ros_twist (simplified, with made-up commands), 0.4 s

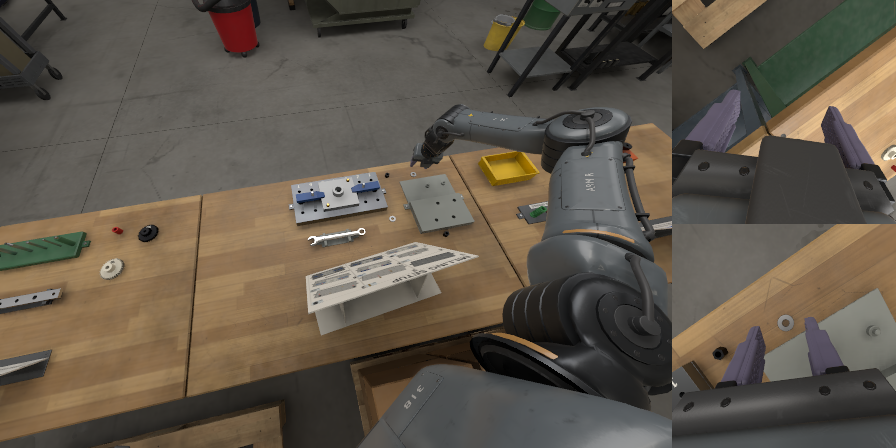R 455 -710 82, 22 -29 -93, -79 -61 0, 46. L 314 473 120, 27 22 -94, 91 28 32, 94. Base. Head -41 63. Camera 207 -42 777, 34 -30 -89, -66 -75 0

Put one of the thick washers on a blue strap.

right_twist: {linear: {x: 0.016, y: -0.021, z: -0.116}, angular: {x: 0.00, y: 0.00, z: 0.08}}
right_gripper: {position: 0.046}
left_twist: {linear: {x: 0.000, y: 0.000, z: 0.000}, angular: {x: 0.00, y: 0.00, z: 0.00}}
left_gripper: {position: 0.094}
cmd_vel: {linear: {x: 0.000, y: 0.000}, angular: {z: 0.000}}
head: {pan: 0.00, tilt: 0.00}
